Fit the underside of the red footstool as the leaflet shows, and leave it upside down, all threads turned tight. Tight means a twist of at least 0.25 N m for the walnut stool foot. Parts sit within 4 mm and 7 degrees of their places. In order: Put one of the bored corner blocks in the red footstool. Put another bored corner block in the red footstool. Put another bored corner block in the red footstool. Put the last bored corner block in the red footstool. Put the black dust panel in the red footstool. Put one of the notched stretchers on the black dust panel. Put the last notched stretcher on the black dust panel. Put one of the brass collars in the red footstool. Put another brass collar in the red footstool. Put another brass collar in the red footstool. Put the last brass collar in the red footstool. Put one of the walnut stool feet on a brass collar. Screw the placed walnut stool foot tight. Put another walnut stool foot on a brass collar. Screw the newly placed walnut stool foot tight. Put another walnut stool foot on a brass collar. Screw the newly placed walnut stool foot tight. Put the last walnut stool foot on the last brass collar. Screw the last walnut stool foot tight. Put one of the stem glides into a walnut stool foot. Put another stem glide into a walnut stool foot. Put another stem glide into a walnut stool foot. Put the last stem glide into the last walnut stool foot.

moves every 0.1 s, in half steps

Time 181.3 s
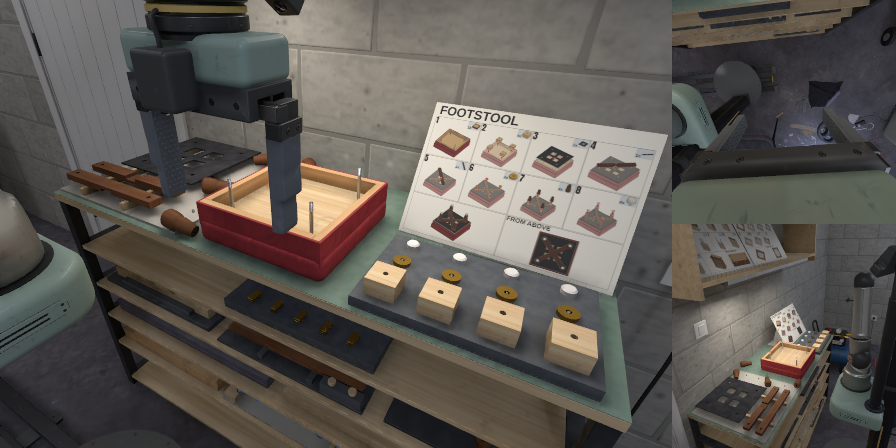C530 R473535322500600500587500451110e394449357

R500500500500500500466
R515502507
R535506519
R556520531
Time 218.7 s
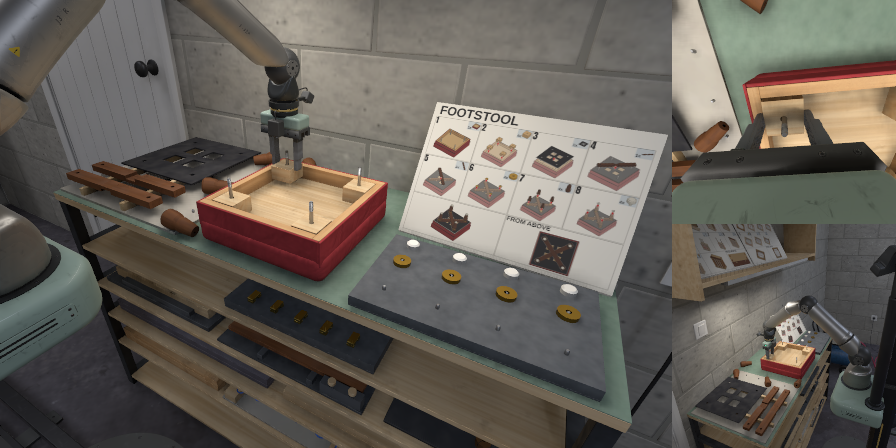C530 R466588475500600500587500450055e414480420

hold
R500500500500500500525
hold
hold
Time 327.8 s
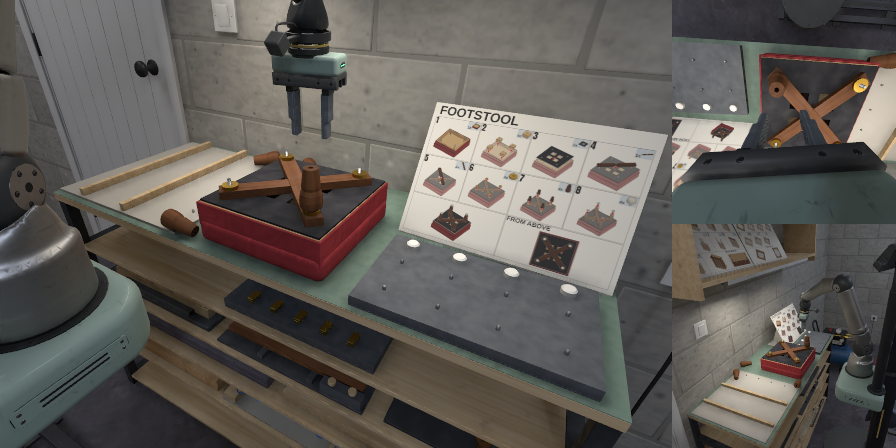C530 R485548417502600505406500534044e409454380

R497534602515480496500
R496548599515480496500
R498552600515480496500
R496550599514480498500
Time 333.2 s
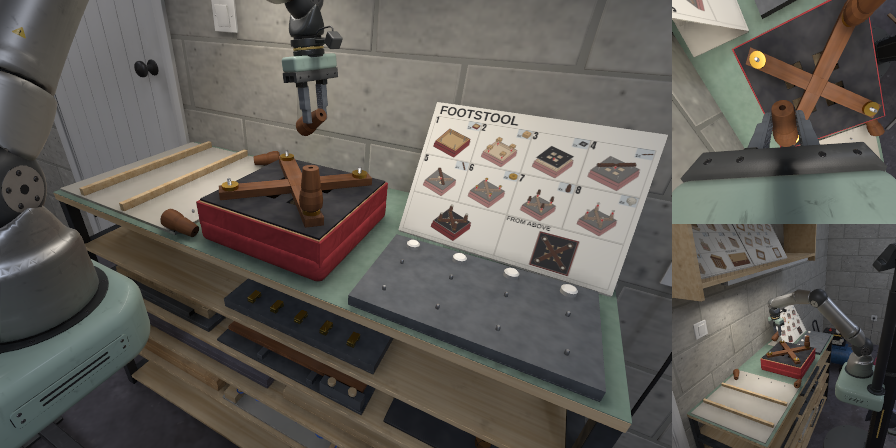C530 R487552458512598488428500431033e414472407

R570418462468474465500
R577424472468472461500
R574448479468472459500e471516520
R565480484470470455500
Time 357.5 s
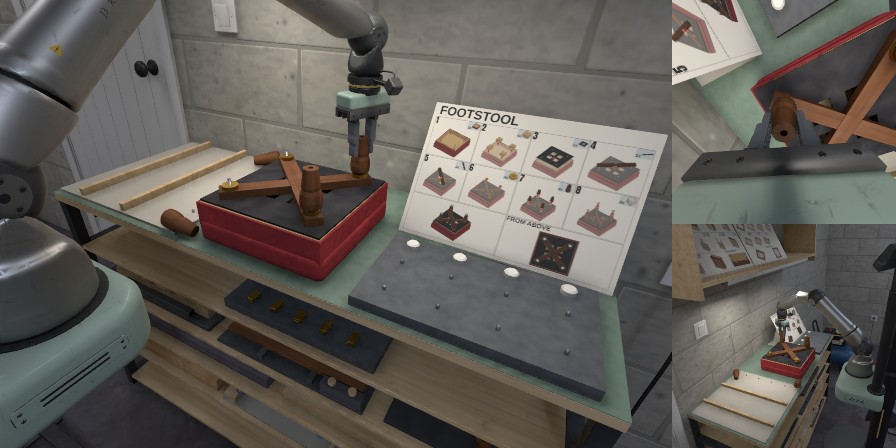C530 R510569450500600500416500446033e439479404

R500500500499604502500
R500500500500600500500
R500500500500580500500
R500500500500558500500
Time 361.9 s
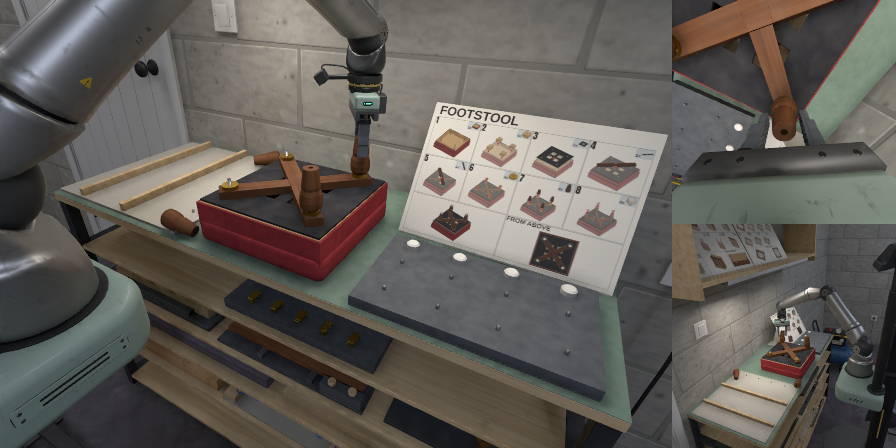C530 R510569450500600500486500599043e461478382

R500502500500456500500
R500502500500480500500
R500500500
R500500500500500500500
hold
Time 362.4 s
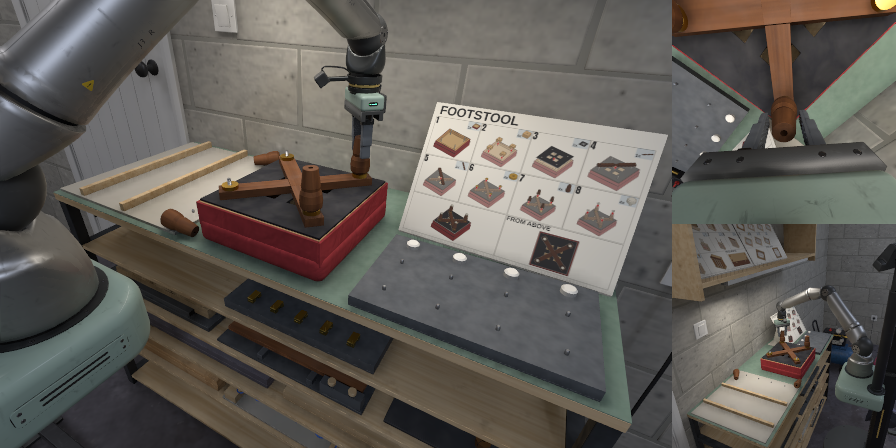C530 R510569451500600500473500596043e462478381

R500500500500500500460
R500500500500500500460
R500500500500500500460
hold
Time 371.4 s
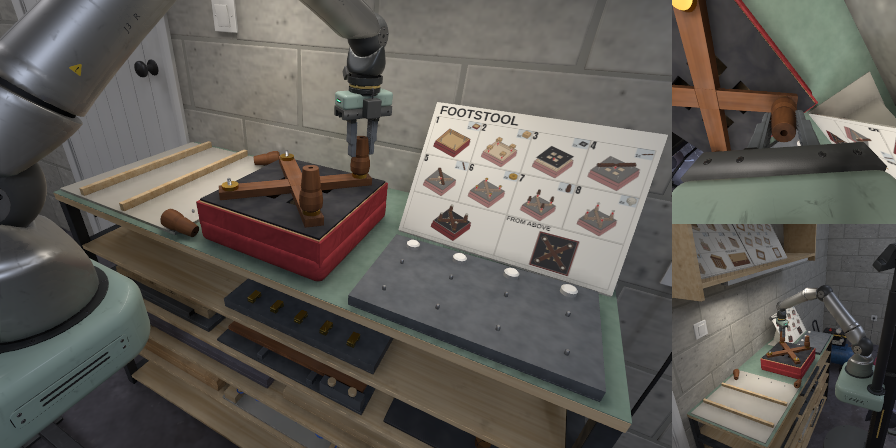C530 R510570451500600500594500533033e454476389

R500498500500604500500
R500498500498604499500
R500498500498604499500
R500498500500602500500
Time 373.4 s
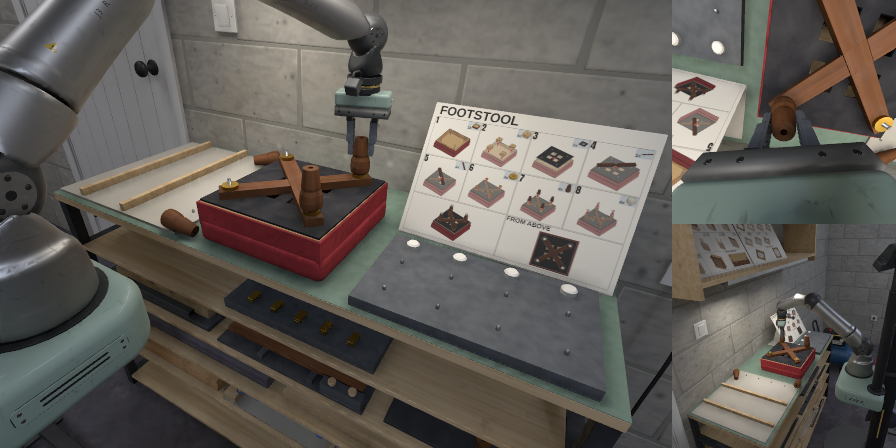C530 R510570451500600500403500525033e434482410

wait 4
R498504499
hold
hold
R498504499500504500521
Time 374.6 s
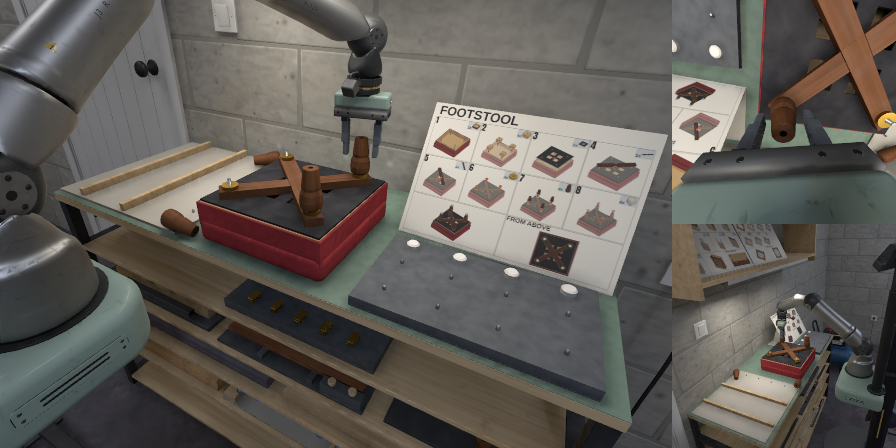C530 R510570450500600500404500528053e434482410

R500460500
R501432498500496500500
R498426490500480500500
R496440480500460500500
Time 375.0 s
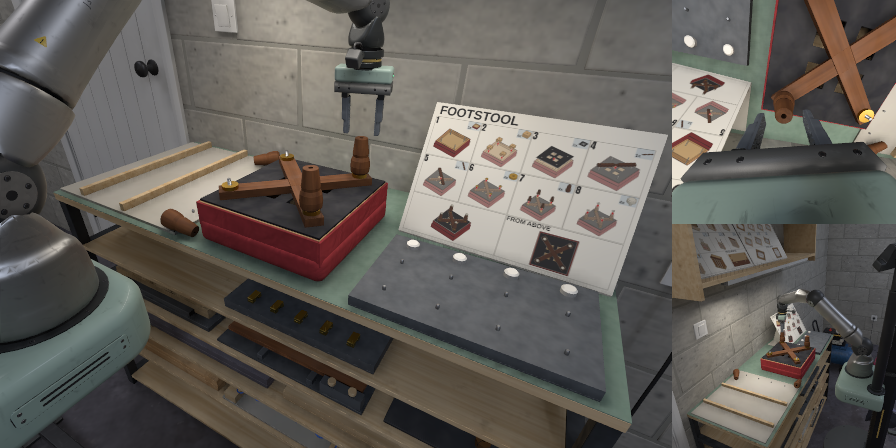C530 R510558450500600500402500522053e433477407

R493470472500442500500
R493500468499430502500
R492510465497426501500
R490510465500426500500
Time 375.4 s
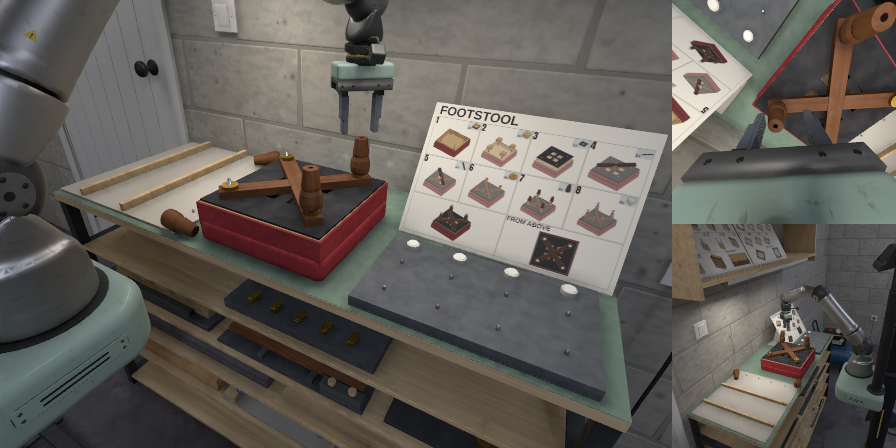C530 R508555442500600500407500464053e433471400

R490510465500426500500
R492510465500424500500
R492510465500424500500
R492510465500426500500
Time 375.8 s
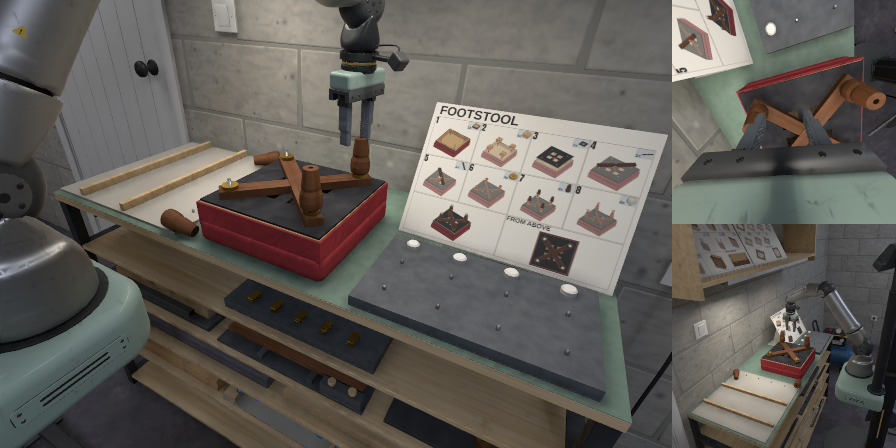C530 R506558434500600500442500419053e433466392

R492510465500426500500
R491516467500426500500
R492538470499434502500
R494558475499448502500
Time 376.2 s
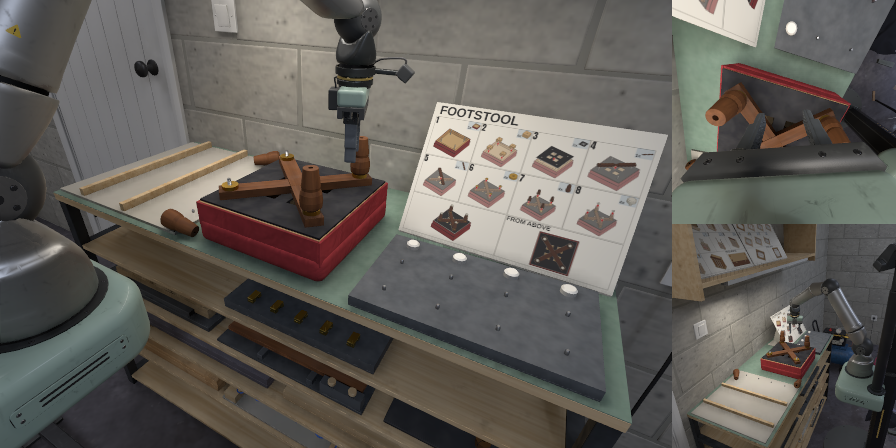C530 R504564427500600500491500400053e435463386

R495560487500470500500
R498548495500490500500
R500526500
hold
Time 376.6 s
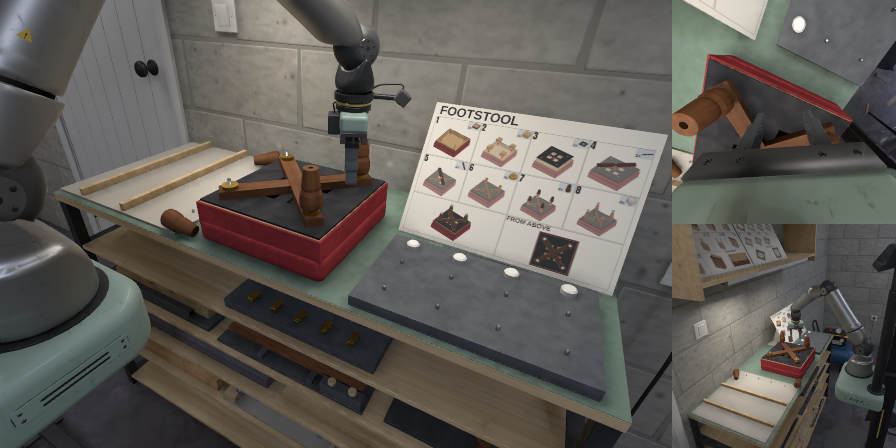C530 R504573426500600500500500400053e438465387

hold
hold
B500501500
B500507500
B500516500
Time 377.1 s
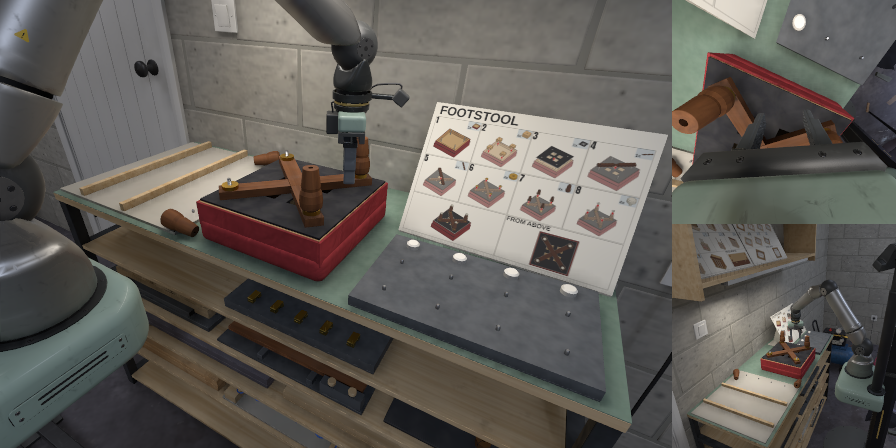C530 R502573427499600500499500400053e437465388

R497500501 B499527500
B499536500
B500545500
B500552500
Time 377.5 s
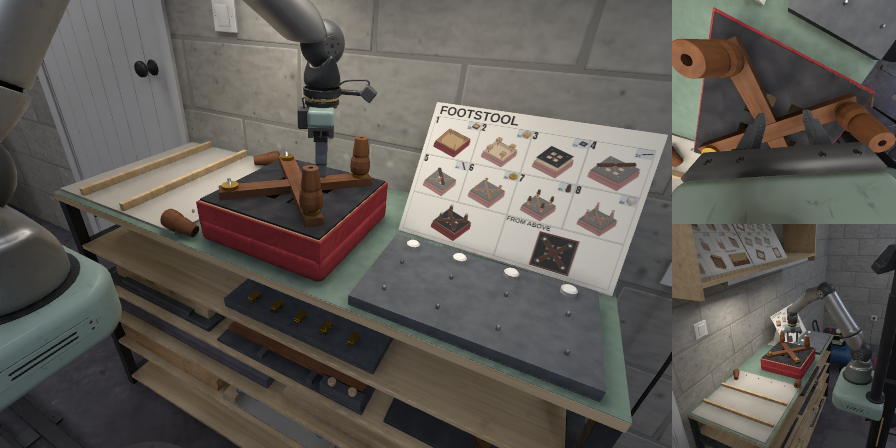C530 R487573435499600500499500400053e423465395

B499558500
B499562500
B500565500
B500565500
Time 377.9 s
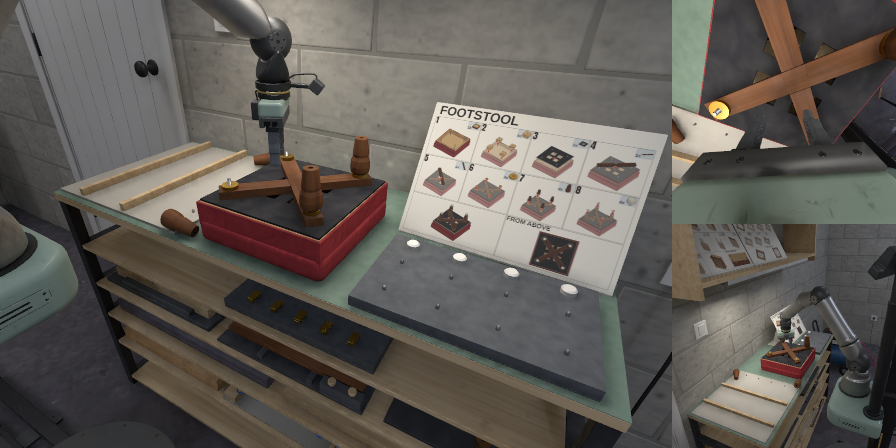C530 R462573449500600500499500400053e399465409

B499564500
B499561500
B500557500
B499552500
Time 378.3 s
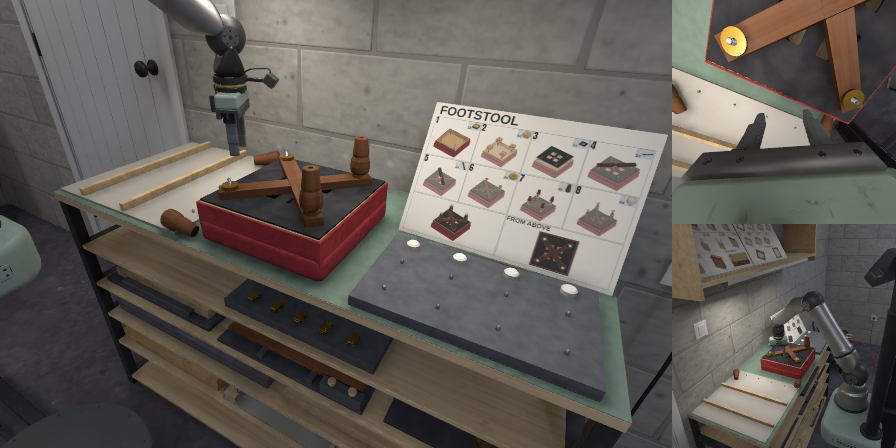C530 R438573462500600500499500400053e375465422

B499544500
B500536500
B500526500
B500516500
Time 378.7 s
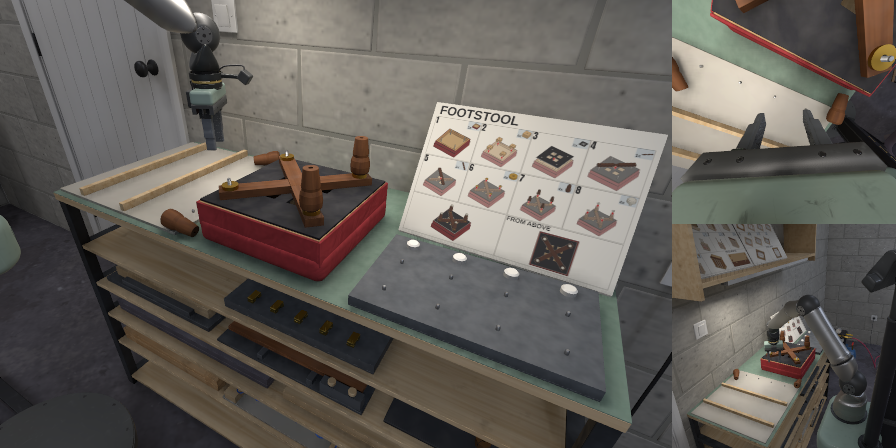C530 R425572469500600500499500400053e360465430

hold
hold
hold
hold
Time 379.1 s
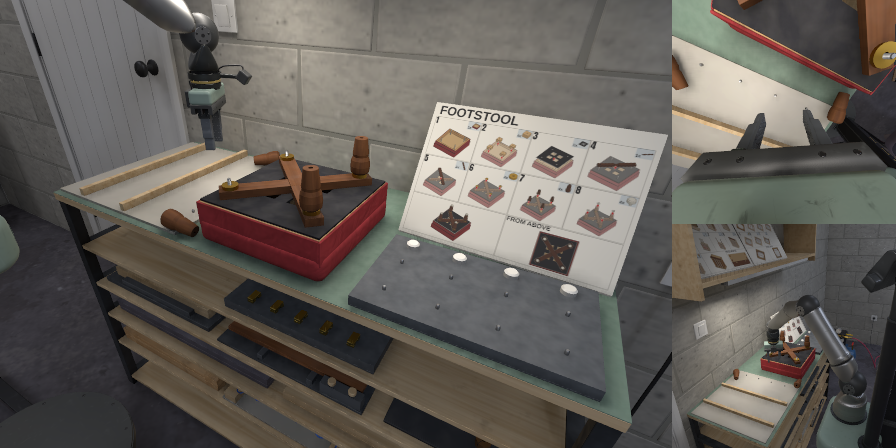C530 R425573469500600500499500400053e359465431

hold
hold
R498506490500478500500
R494512480500456500500
R493514472500442500500
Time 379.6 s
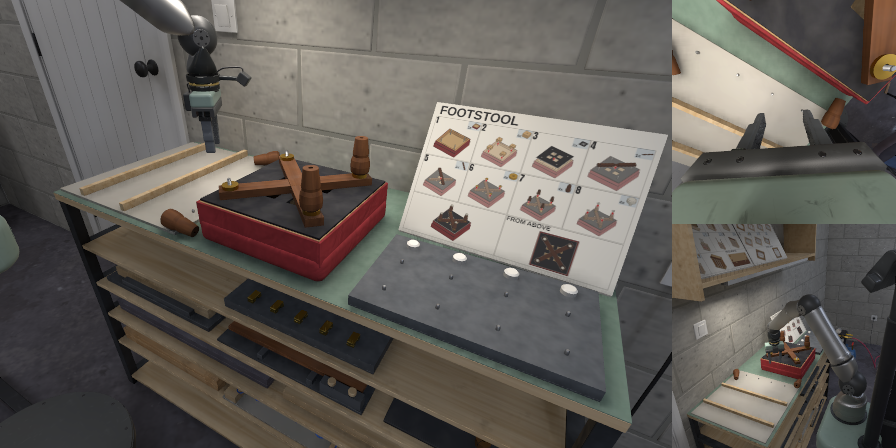C530 R424574467500600500516500401053e360464429

R490516469500432500500
R491516467500428500500
R491516467500430500500
R491518467500430500500
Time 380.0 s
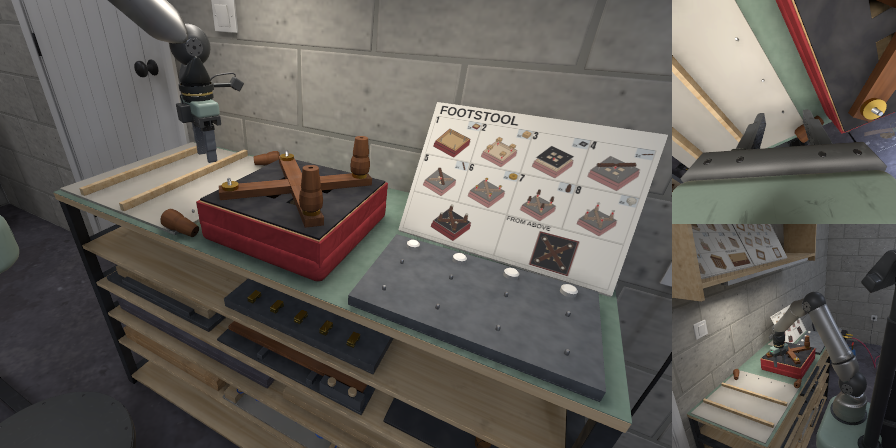C530 R422578460500600500565500424053e362462423

R491518467500430500500
R491518467499428502500
R493516468500428500500
R491516467500430500500
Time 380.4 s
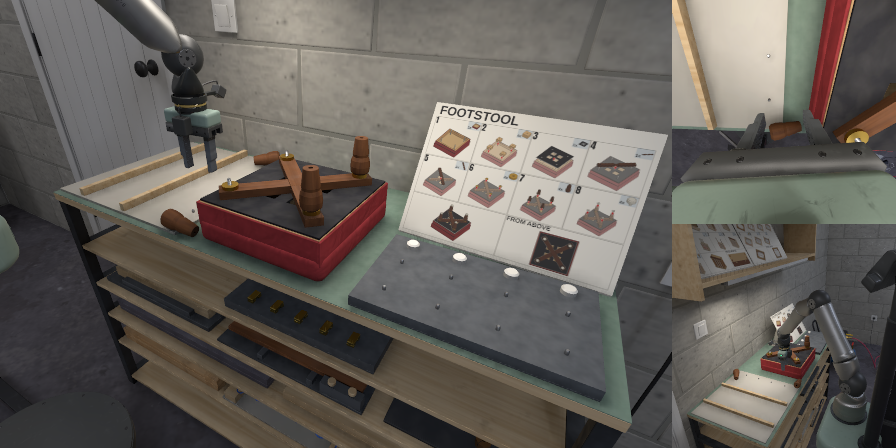C530 R420582453500600500595500470053e365461417

R491516467500430500500
R493518468500430500500
R491518467500430500500
R491518467500430500500
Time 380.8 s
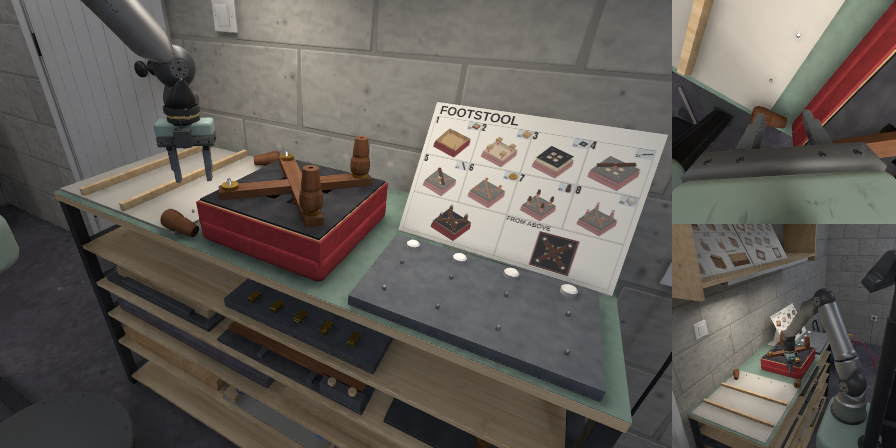C530 R418586445500600500597500524053e367460411

R492518465500428500500
R491518467500428500500
R491516467500430500500
R491516467500432500500
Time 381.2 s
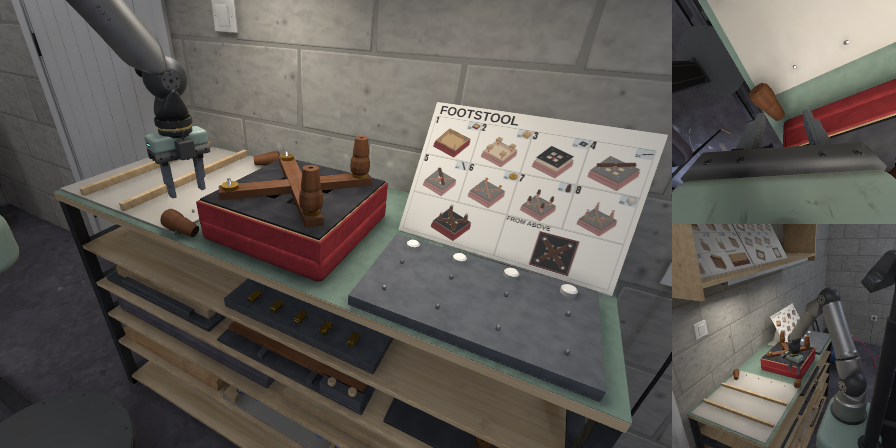C530 R416589438500600500570500571053e370460405

R492516470500436500500
R493514477500450500500
R498508486500468500500
R499504493500484500500
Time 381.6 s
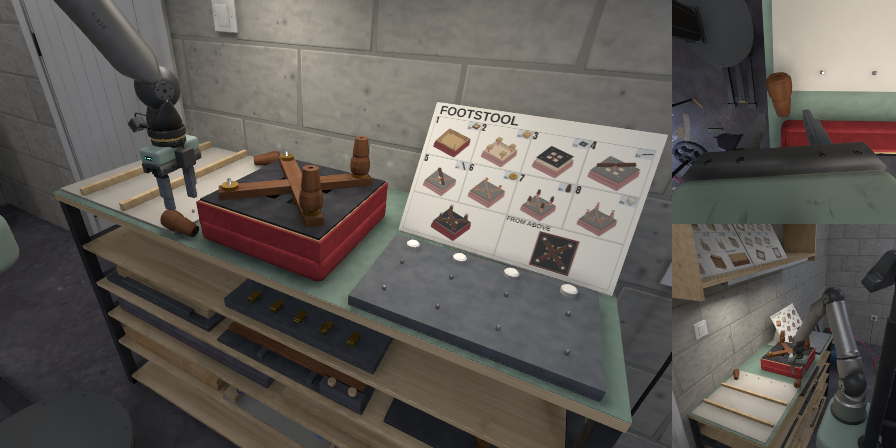C530 R415592433500600500540500592053e372461400

hold
hold
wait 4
R501498498
hold
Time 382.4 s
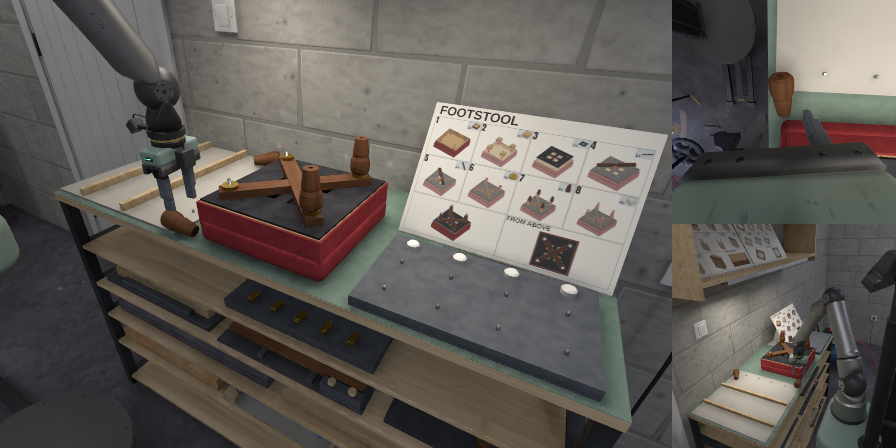C530 R415592432500600500536500593053e372461400

R500500500
hold
R500506500
R500530500
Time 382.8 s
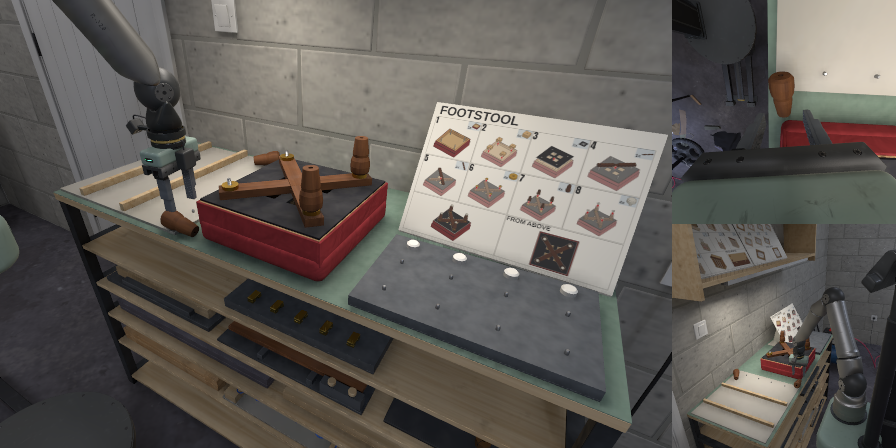C530 R415594432501600500536500593053e372461400

R498554499500502500500
R498560499500504500500
R500552500
R501540498
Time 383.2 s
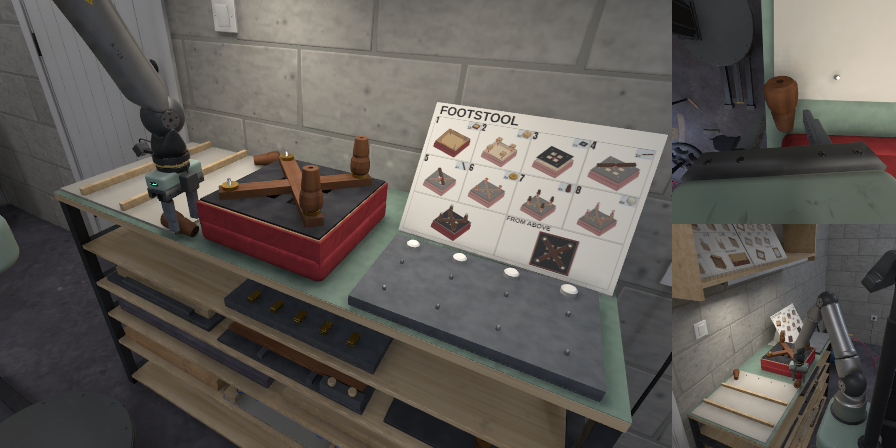C530 R415606432500600500538500593053e380467405

R500528500
R500516500
hold
hold
hold
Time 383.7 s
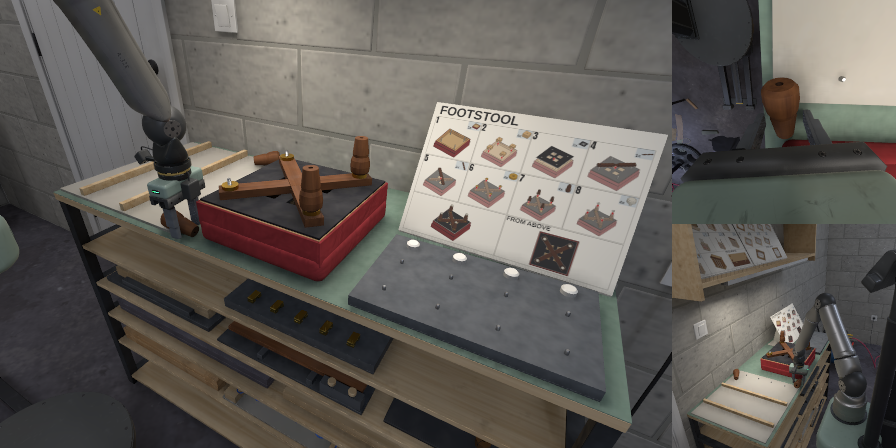C530 R415609432500600500538500593053e383470406

R500500500500500500460
R500500500500500500460
R500500500500500500460
hold
hold
R500500500500500500467
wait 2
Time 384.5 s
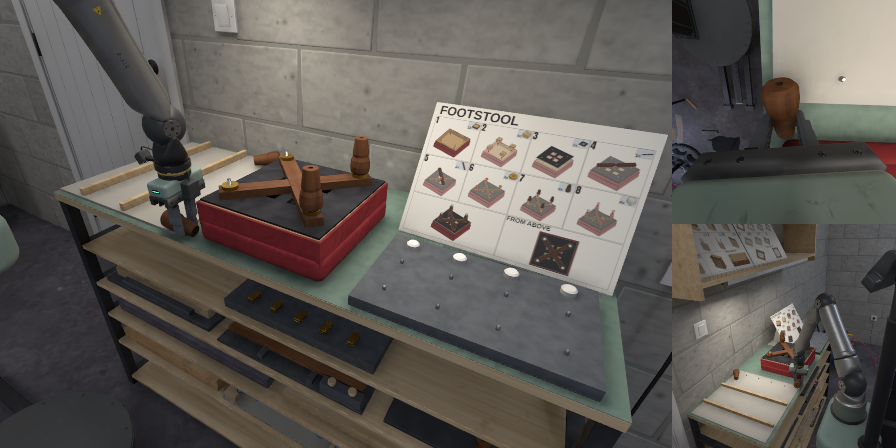C530 R415609432500600500538500593032e383470406

R500480500
R500446500498500499500
R504416500497500492500
R511400501494500484500
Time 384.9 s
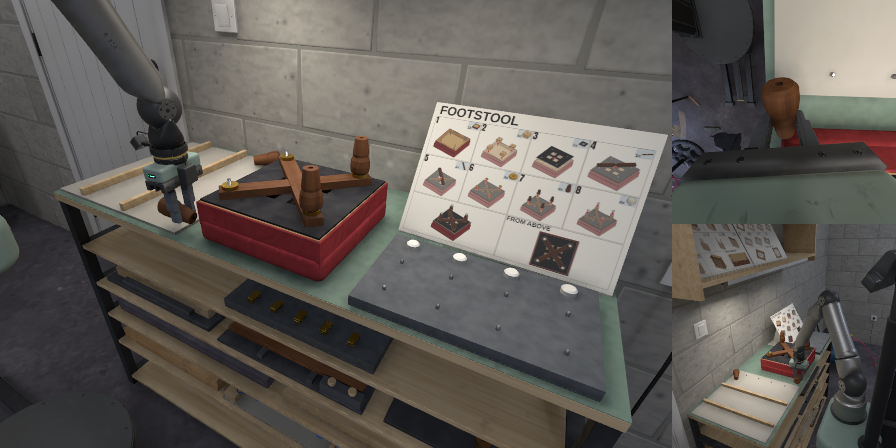C530 R415601432502600499538500593032e375463403

R519400498488498473500
R531406495482496458500
R537424497480496449500
R537446497479496446500
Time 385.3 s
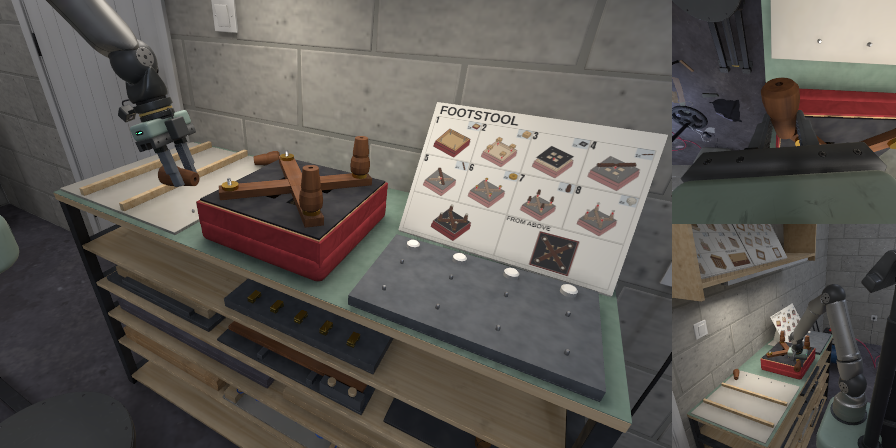C530 R420579431527596489536500593032e354453406

R538460498479496446500
R538468498480496444500
R536470499481496445500
R537468502480494442500
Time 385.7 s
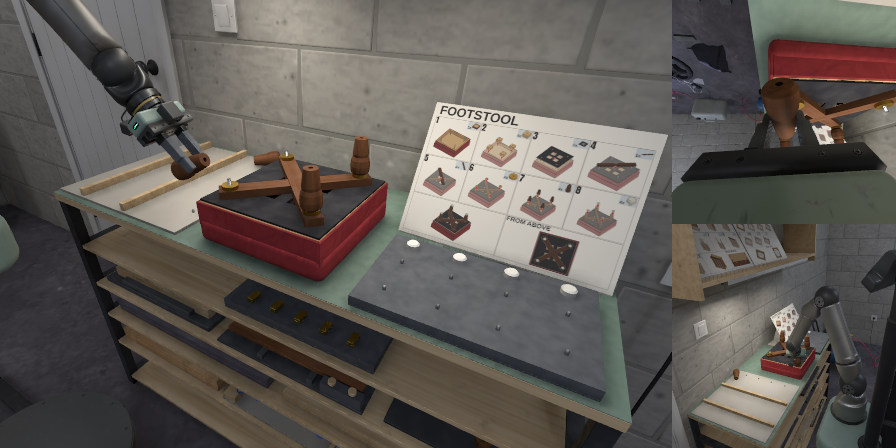C530 R429570430567570476533501594032e347454416

R537466502480494438500
R536464503482494439500
R534462503482496439500
R530464501482496439500
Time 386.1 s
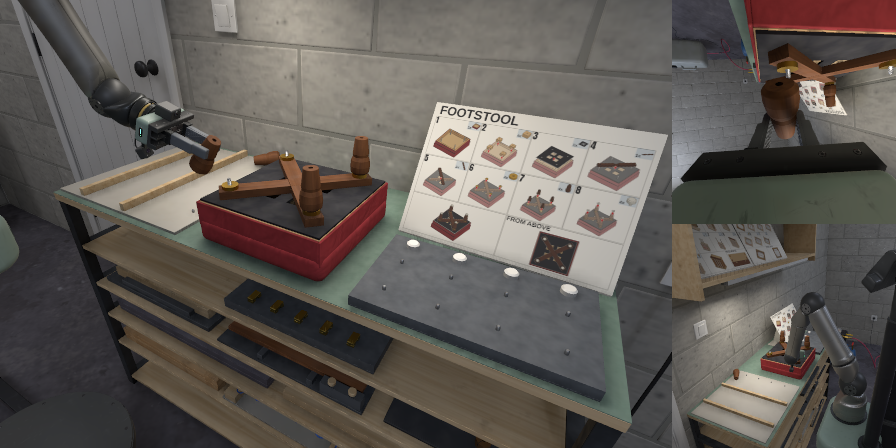C530 R437561431591529472530500596032e351461431

R530464503482494439500
R528466502482494439500e542582586
R522478504484496444500e544592580
R514506502489498462500e539586564
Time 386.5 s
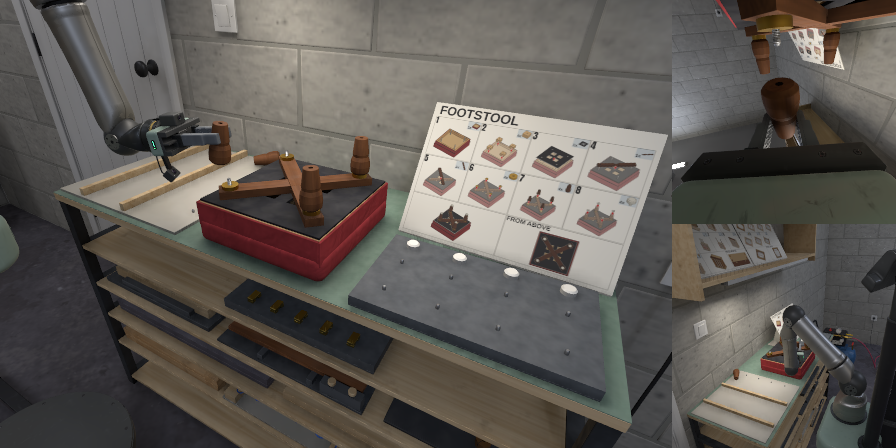C530 R443554431596489474526500597032e359478448

R506528501494498480500
R503522497497500492500
R501508498
hold
